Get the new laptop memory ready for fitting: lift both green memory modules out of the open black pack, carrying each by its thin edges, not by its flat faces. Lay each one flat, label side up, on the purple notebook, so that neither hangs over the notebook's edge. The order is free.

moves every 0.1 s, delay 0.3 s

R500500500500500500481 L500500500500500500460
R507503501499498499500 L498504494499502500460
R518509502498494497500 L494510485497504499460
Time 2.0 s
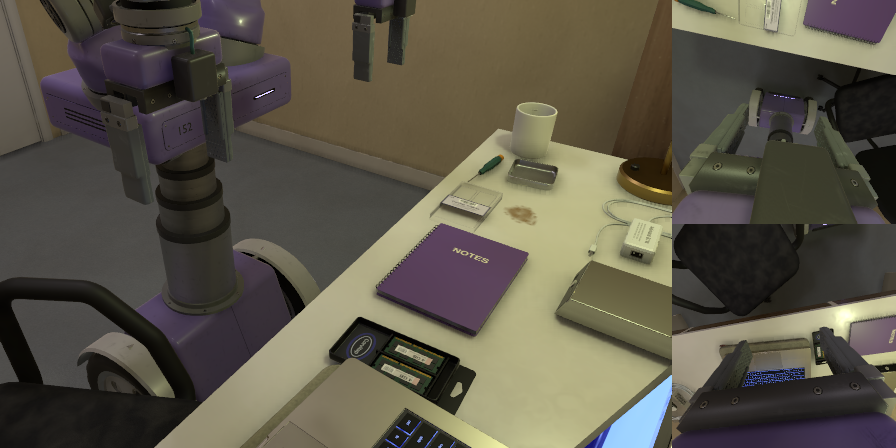C533 R460565372500600500557500582094e414482427 L516569470500600500444500417094e486474528

R529515502497489496500 L490518475495508498460
R536518503495486494500 L487523466492511497460
R538519503494484493500 L486525462491513497460
R536518503494483493500 L486525462490513497460
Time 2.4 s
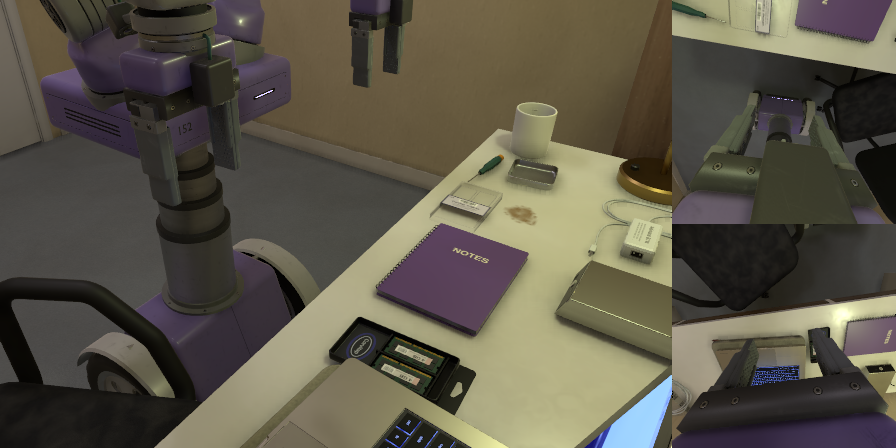C533 R465567372503600498551500586075e416483426 L514572465501600497440498420070e486474526

R533517502493484493500 L487524463489513497465
R530516501492484494500 L487523465489513497500
R528515501492484494500 L488521466488512497500
R527515500492484494500 L489521467488512496500
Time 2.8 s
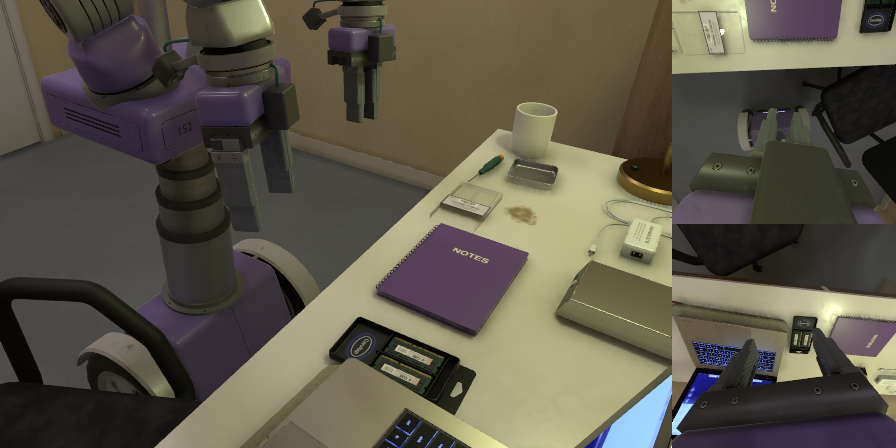C533 R481576373514599491529505596075e421487424 L507583449503598483425491434014e488479517

R525515499491484495500 L489521468488511496500
R524514499491485495500 L490520468487510497500
R523514500490485495500 L491519470486510496500
R522514499490485495500 L491518470486509495500
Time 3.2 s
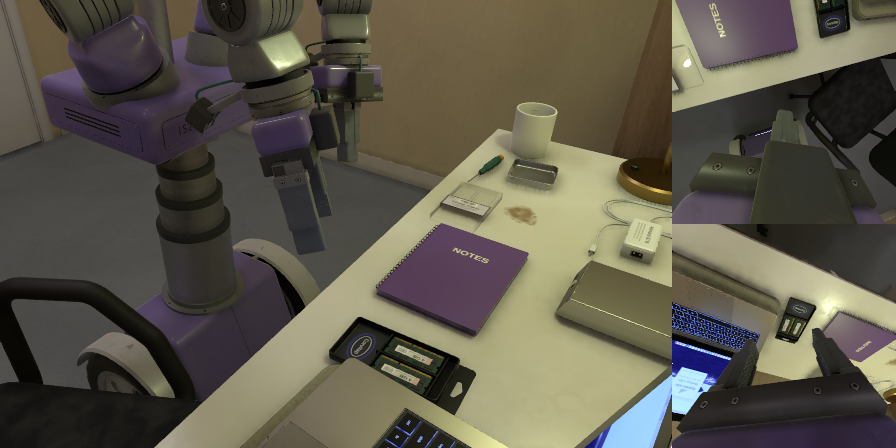C533 R494582373525595484505515599075e425490422 L502593434503594466414485451000e489485509

R521514499490485496500 L491518470486508495500
R520513498489485496500 L492518470485507495500
R520513498488486496500 L493517472484506495500
R519513498488486497500 L494516473484504494500
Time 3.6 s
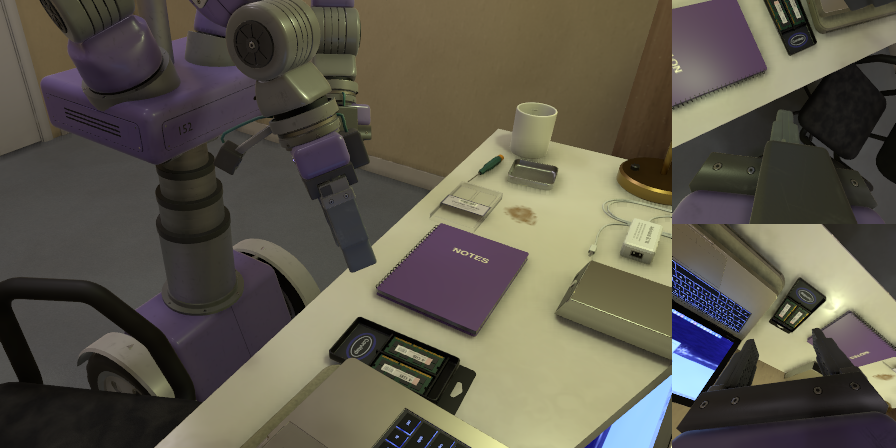C533 R504589373536590477484530594075e429494420 L497602420502585447407482468000e491493500

R519513497488486497500 L495516474485502493500
R517514496487487497500 L497515475485500492500
R517514497486487497500 L498514477485498492500
R517514497486487497500 L499513479485497492500
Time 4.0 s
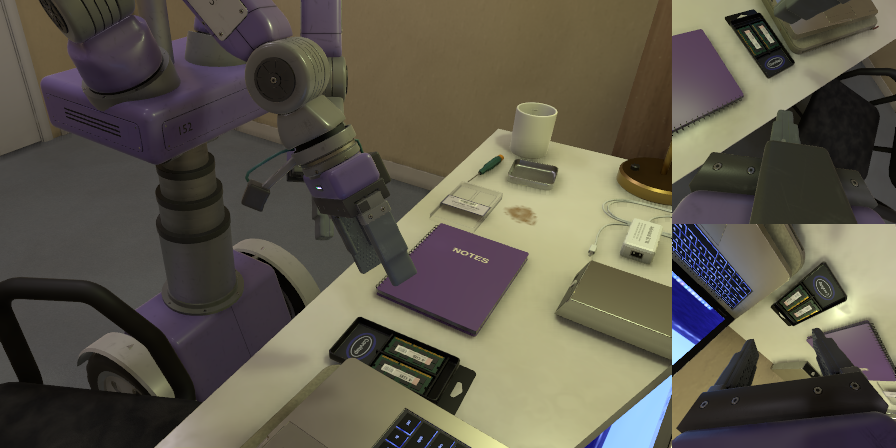C533 R513595372546584470466548581075e434499419 L493609408503570428404483480000e488503490

R516515495486488498500 L500512480486495491500
R516516494486489498500 L502511482487494491500
R514514495487490498500 L503509486489493491500
R512512495488491499500 L504508490491493492500
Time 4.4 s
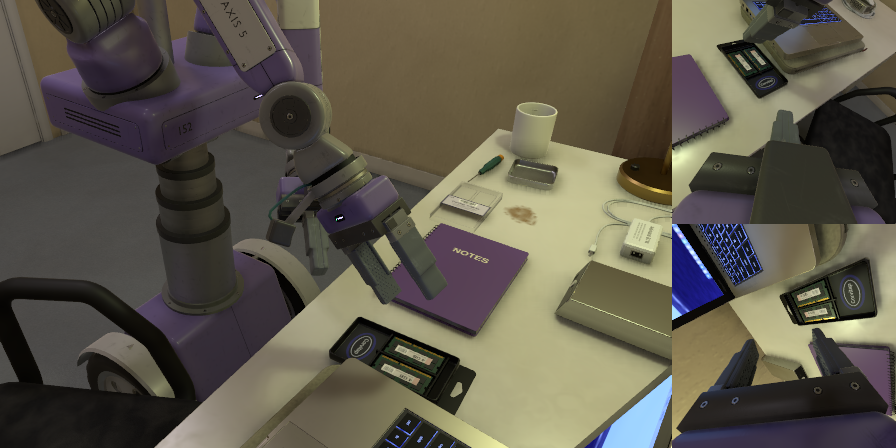C533 R520601370556575464453564561075e445503423 L492616398512551415403490480000e480516480

R509510495490493499500 L502506492493495494500
R506508496493496499500 L502504495495496496500
R503505498496498500500 L501502497497497497500
L500501499
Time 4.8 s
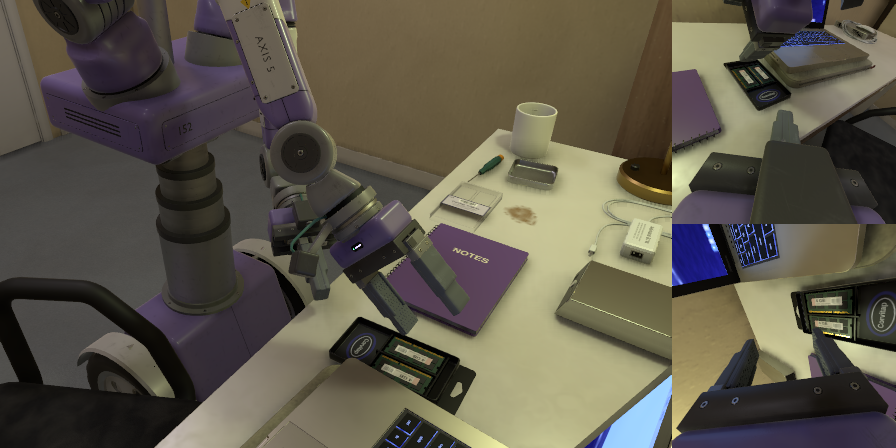C533 R526607368563566460447575540075e457511429 L493620392526535410404498472000e471529473

R500500500 L500499500500500500500
hold
hold
R503503493 L501501496
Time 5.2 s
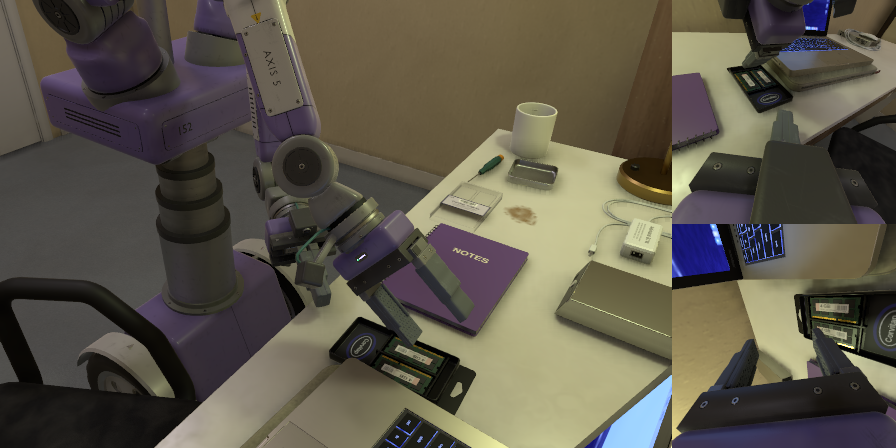C533 R527609367564564458446577534075e461515431 L494621391530530409405500469000e469534472

R507507482 L503503490
R508513475 L503506490
R508517476500499500500 L502507493500499500500
R505515483 L501504497
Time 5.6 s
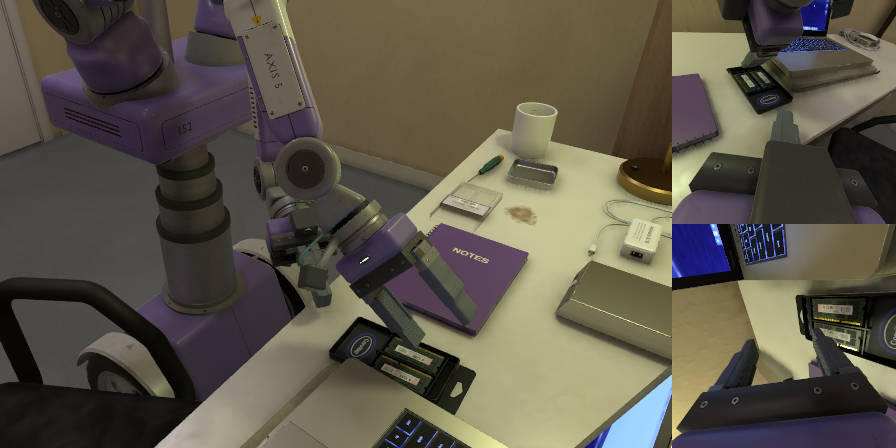C533 R528610365564564458446577535075e461516430 L494621390529530409405500469000e469534472

R502509492 L500502499
R501504499
R500504501
R498504502
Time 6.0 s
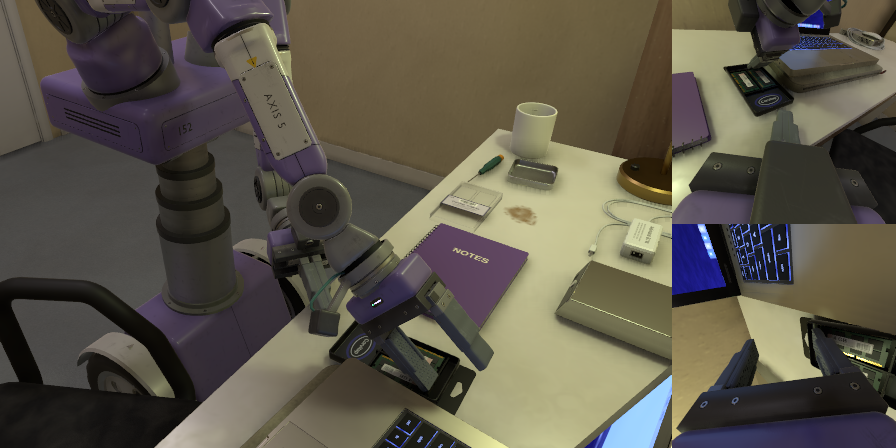C533 R531616356565564459445577534075e457527421 L495623387530531410405500468000e469537472

R496504504
R494503506500499500500
R490502507500497500500
R489502508
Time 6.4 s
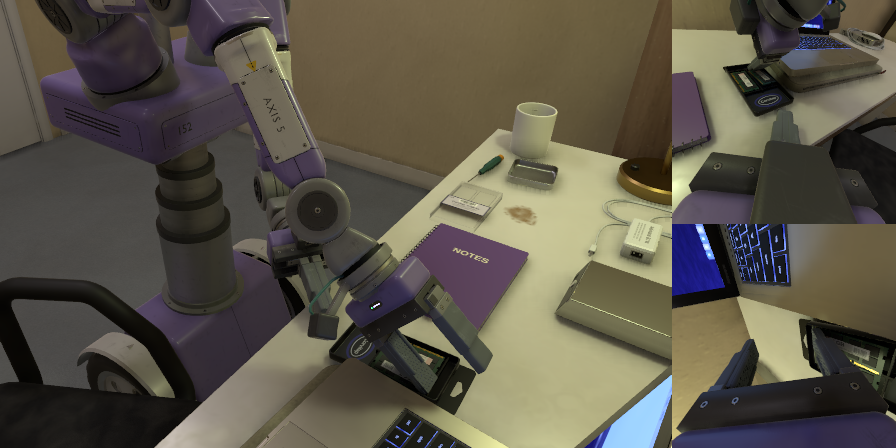C533 R530617356565564459446577534075e457528421 L495623387530531410405500468000e469537472

R490502507500498500500
R493502506
R494502503501499501500
R495502503
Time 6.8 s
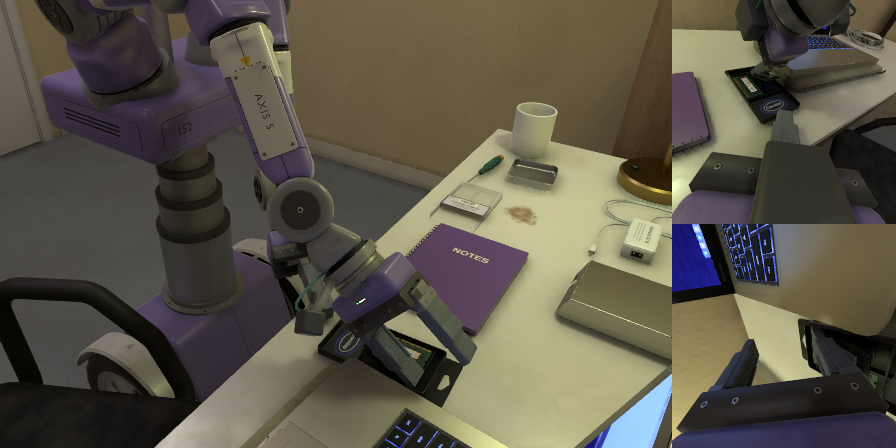C533 R527617359566564461445577532075e457525422 L495623387530531410405500468000e469537472

R494501503
R492501504
R491502504
R491502505
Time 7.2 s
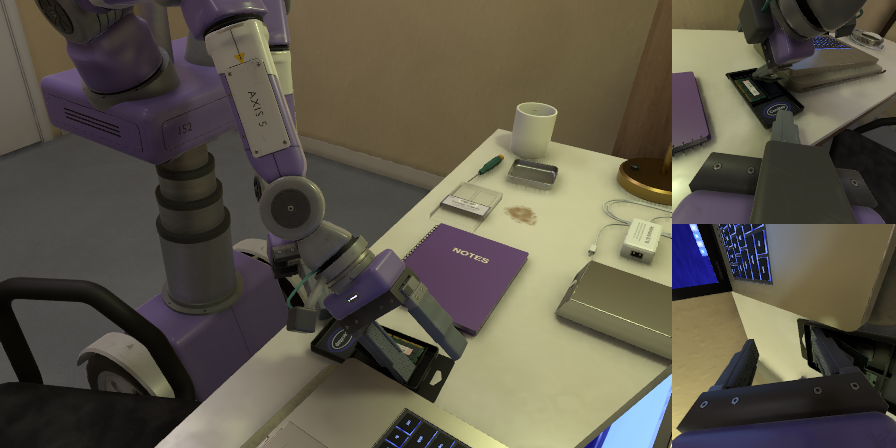C533 R525617360567564462444577532075e457523422 L495623387530531410405500468000e469537472

R492503504500500501500
R495501503
R497499502
R499496500
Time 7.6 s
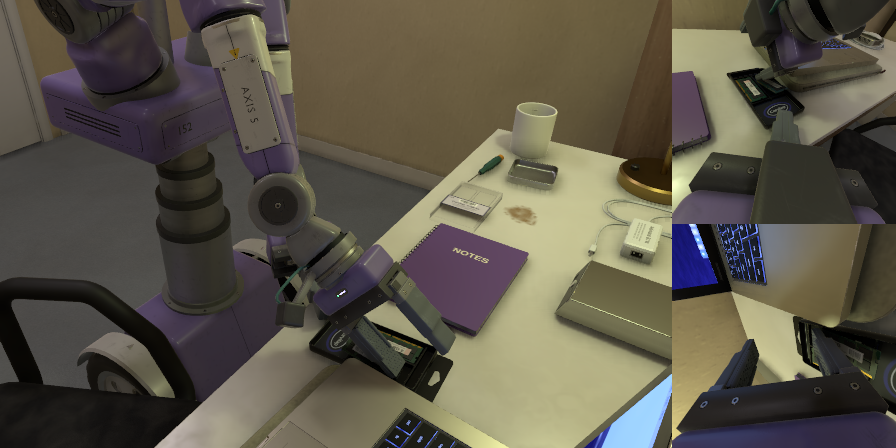C533 R522617362567564462445577532075e457521423 L495623387530531410405500468000e469537472

R502492499
R510492504
R520494512
R522498515
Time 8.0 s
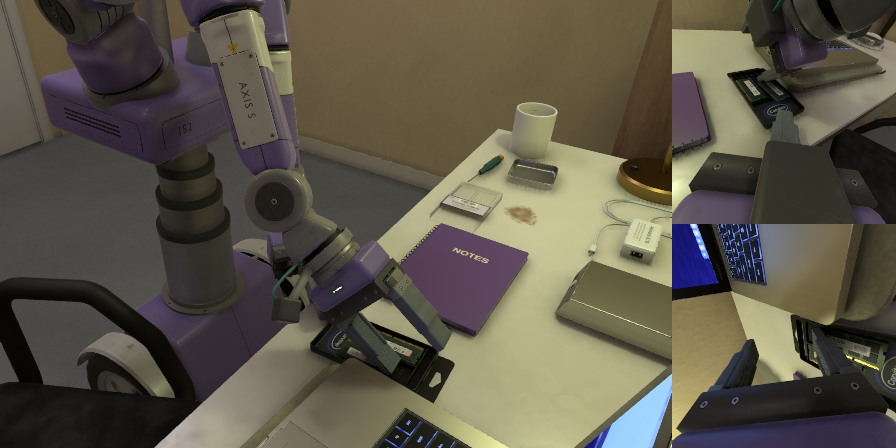C533 R521616363567564462444577531075e457519424 L495623387530531410405500468000e469537472

R517501511
R509503506
hold
hold
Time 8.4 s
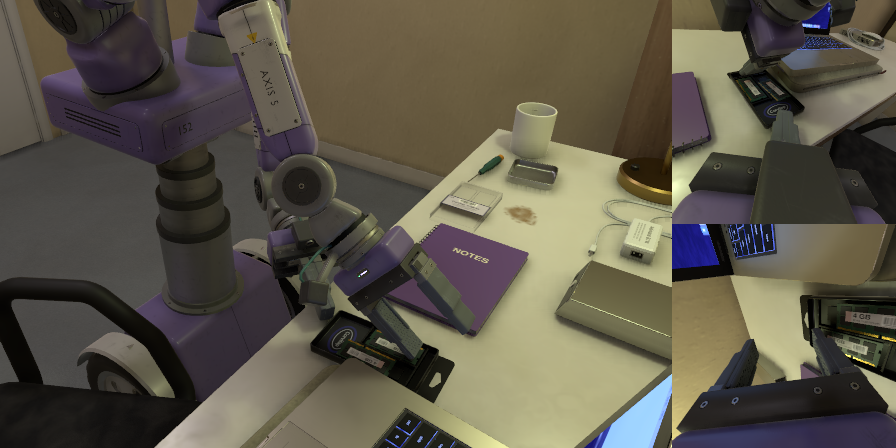C533 R529614367567564462444577532075e459519427 L495623387530531410405500468000e469537472

hold
R500502498500502500500
R500505497500503500500
R501506498500502500500
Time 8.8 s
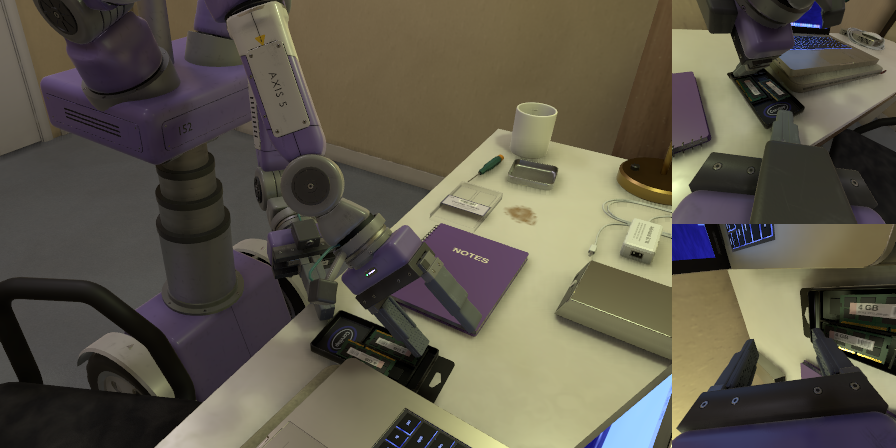C533 R530614368566564462444577532075e461520428 L495623387530531410405500468000e469537472

R500505499
R499504500
R499504500
R499504501
